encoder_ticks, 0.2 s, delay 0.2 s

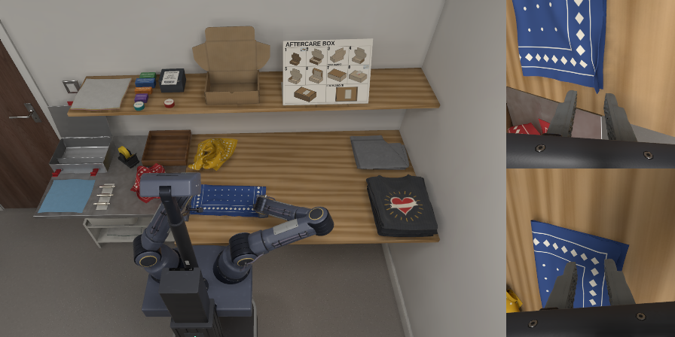R joints 79 48 73 138 -117 48 -24, 404 -281 880, 55 2 -84, -83 -9 -55, 30. L joints -71 54 -55 138 -27 -18 142, 391 95 879, 54 -2 -84, -83 13 -54, 30. Torso joints 518. Base. Camera -703 -291 2449, 66 3 -75, 1 -100 -3
2944,2593,2883,3613,712,2597,1779,30,1235,2664,1428,3622,1744,1848,3663,30,518,0,0,2048

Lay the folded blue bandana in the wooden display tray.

2810,2531,2857,3497,976,2626,1508,35,1348,2493,1584,3545,1609,2100,3588,35,516,0,0,2048
